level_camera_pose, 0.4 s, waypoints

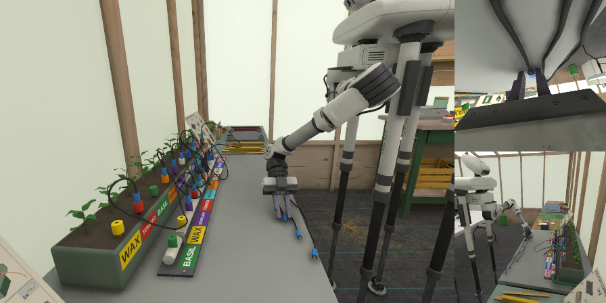R 169 398 623, 0 70 -71, 100 0 0, 21. Base. Camera 413, -1 28 96, 100 2 0
R542599406500570429600500500021 B500500500

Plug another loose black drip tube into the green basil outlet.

R542600405500570429600500500000
